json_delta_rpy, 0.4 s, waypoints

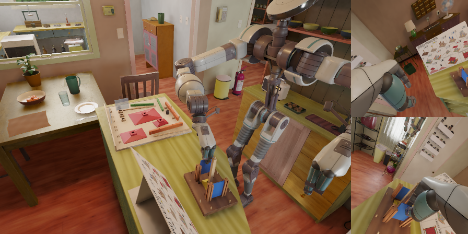R 671 266 153, 4 11 -99, 31 94 12, 0, tips 22 50 153, 25 68 154, 7 51 79. L 580 632 347, 0 0 -100, -98 -20 0, 15, tips 21 -33 153, 23 -83 155, 8 -54 93. Base. Camera 1108 766 822, -40 -72 -56, -88 47 2

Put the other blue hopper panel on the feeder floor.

{"right": {"position": {"x": -1.0, "y": -0.4, "z": -29.9}, "rotation": {"roll": 0.0, "pitch": -0.1, "yaw": 0.0}, "thumb": {"thumb_x": 1.6, "thumb_y": 11.1, "thumb_z": -3.3}, "index": {"index_x": 1.4, "index_y": -11.2, "index_z": -4.3}, "middle": {"middle_x": -0.1, "middle_y": 0.0, "middle_z": 0.1}}, "left": {"position": {"x": -0.5, "y": 0.2, "z": -0.2}, "grip": 0.12, "thumb": {"thumb_x": 0.1, "thumb_y": -0.1, "thumb_z": 0.0}, "index": {"index_x": -0.3, "index_y": 1.0, "index_z": -0.1}, "middle": {"middle_x": -0.1, "middle_y": -0.1, "middle_z": 0.2}}, "base": {"forward": 0.0, "left": 0.6, "turn_left": 0.0}}
